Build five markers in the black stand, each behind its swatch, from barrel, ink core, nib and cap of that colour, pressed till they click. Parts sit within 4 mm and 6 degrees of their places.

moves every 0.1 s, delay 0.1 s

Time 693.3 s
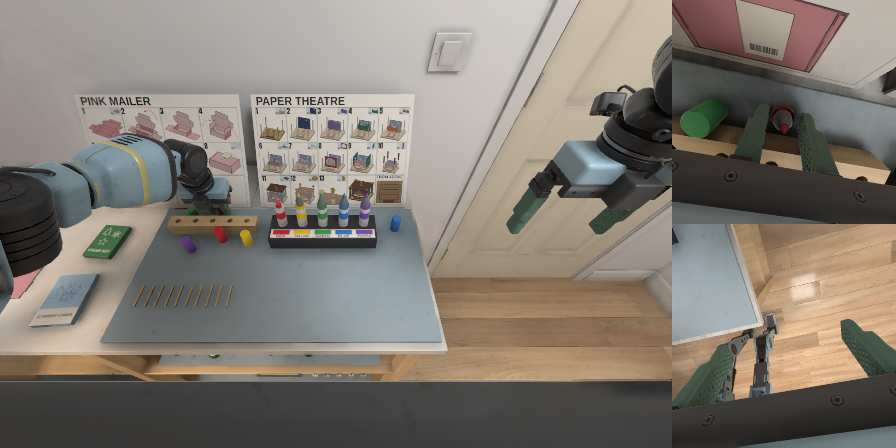C550 R579577314499600501600501500110e637540265 L420642379500598517600500500031e406559300 E500550

hold
hold
hold
L500492500
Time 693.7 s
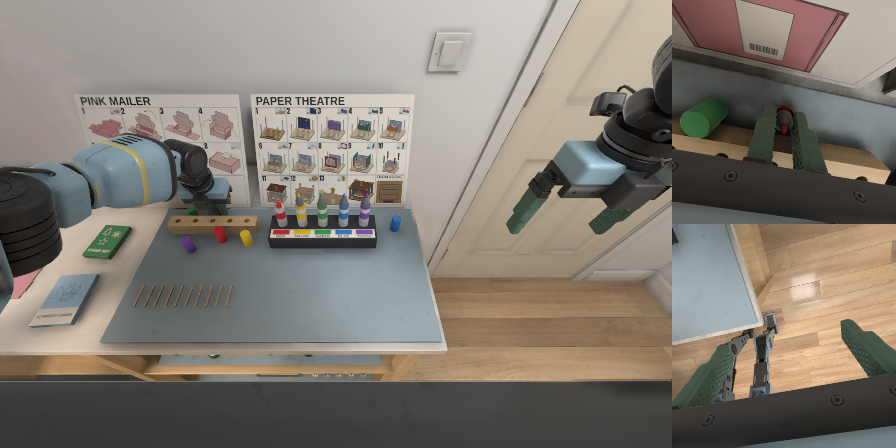C550 R579577314499600501600501500110e637540265 L420642379500598517600500500017e406559300 E500550

L500478500e493483500
L501463500e489474499
L502453499e488470497
L507451498e489470497
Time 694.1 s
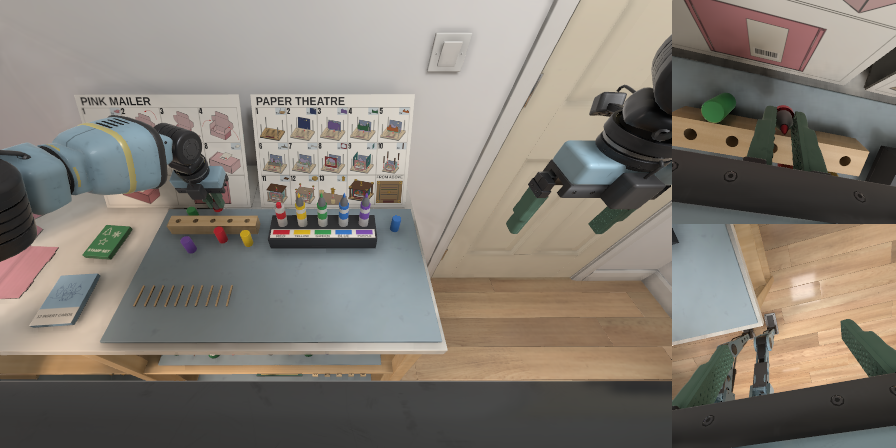C550 R579577314499600501600501500110e637540265 L421631380500598518600500500017e403553300 E500550

L513449497e492470497
L520454493e496473498
L525454493e499473498
L531461491e504477500
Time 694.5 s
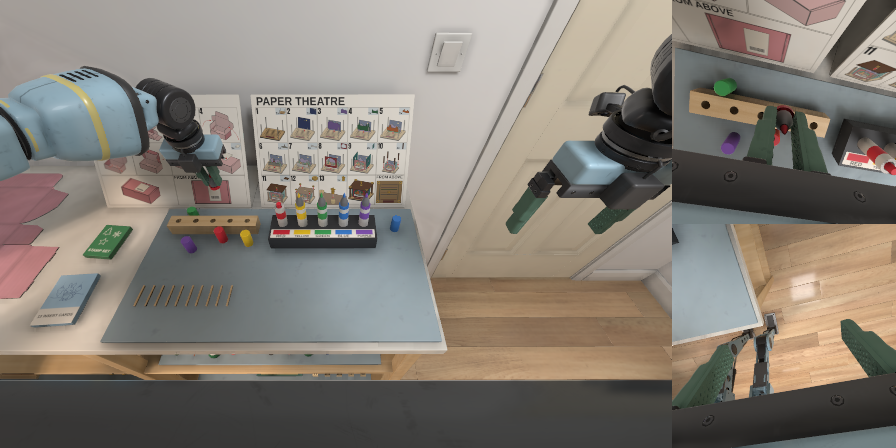C550 R579577314499600501600501500110e637541266 L427610378500598518600500500017e399540298 E500550

L536464490e508478502
L541468489e512480503
L544477488e515485504
L547487487e518489506
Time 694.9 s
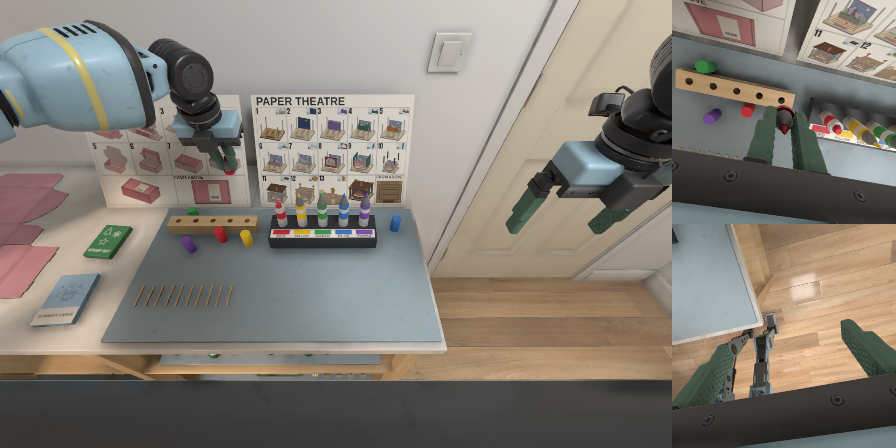C550 R579577315499600501600501500110e637541266 L443596373500598518600500500017e402531299 E500550

L548501486e521496508
L542517488e520504509
L533532491e518513509
L521541494e514519508
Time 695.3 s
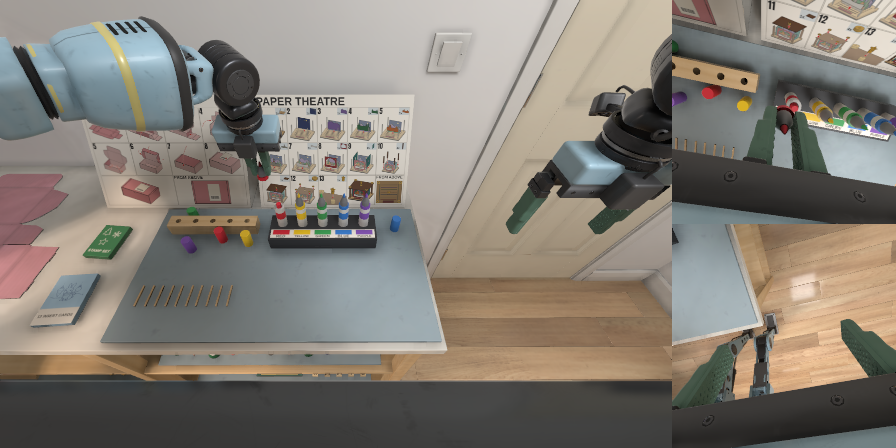C550 R579577314499600501600501500110e637540265 L462598368500598517600500500017e411528302 E500550

L510535498e508517505
L503526498
L501512499
L500502500
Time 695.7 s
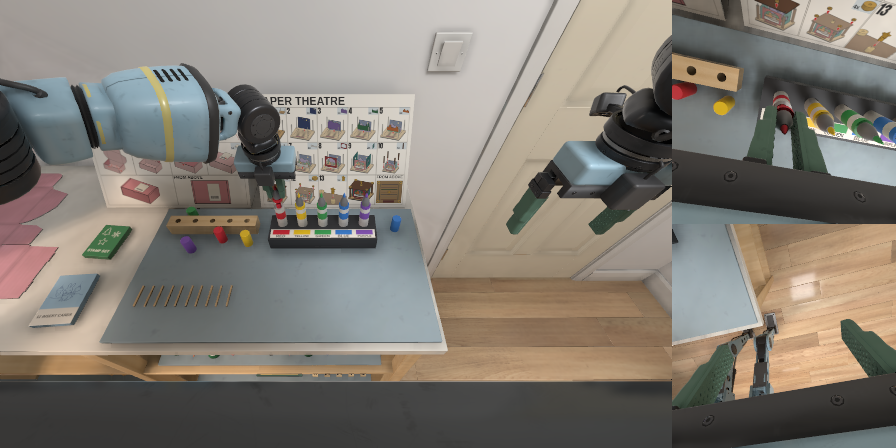C550 R579577314499600501600501500110e637540265 L466611366500598517600500500017e415535304 E500550

hold
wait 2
L500501500
L500503500
L500507500
